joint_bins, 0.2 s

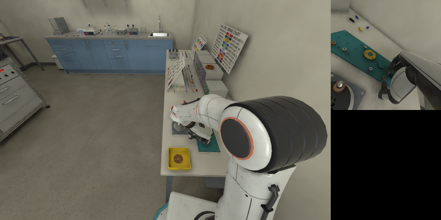R joints -27 13 121 -64 76 110, 504 65 17, 2 -4 -100, 20 -98 4, 16, tips 24 40 155, 24 93 157, 9 62 105, -14 57 94, -30 55 85. Torso joints 459. Camera 22 176 682, 72 17 -68, 23 -97 0

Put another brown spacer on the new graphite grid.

129 132 129 128 123 133 18 128 128 128 129 127 128 128 128 128 128 128 128 128 128 128 128
